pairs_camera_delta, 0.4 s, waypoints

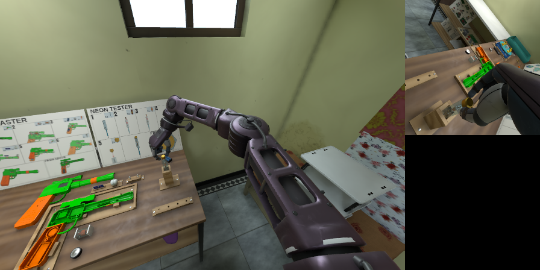R -154 82 523, 0 80 60, -77 38 -51, 10, tips 12 23 104, 13 55 105, 6 36 62, -8 34 55, -18 33 49. Base. Camera 560, 0 -80 -61

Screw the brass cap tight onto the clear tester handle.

position x=+2 y=+1 z=+2 rotation rx=+0.4 ry=+4.6 rz=+2.6 grip=-5 thumb thumb_x=+0 thumb_y=+4 thumb_z=+0 index index_x=+0 index_y=-3 index_z=+0 middle middle_x=+0 middle_y=+0 middle_z=+0 ring ring_x=+0 ring_y=+0 ring_z=+0 little little_x=+1 little_y=+0 little_z=+1 | base forward=+0 left=+0 turn_left=+0.0
